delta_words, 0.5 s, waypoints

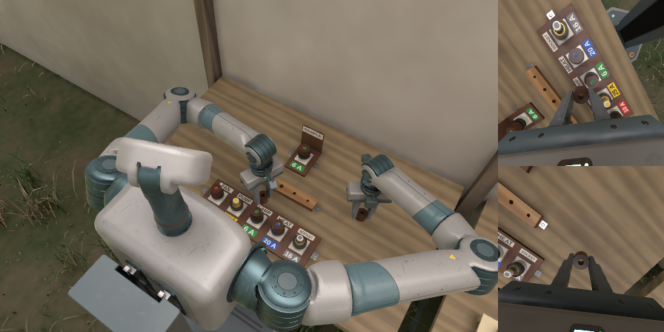R 313 1195 633, 1 100 1, 100 -1 -7, 36. L -5 1172 693, 1 100 0, -86 1 -51, 36. Base. Camera 1292, -4 82 57, 100 4 0

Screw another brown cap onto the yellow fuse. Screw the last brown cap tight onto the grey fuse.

R left 161 up 16 near 53 tipnear 1 ccw 47 close 35 L left 94 down 9 away 18 ccw 8 tipleft 1 close 10 B500501501
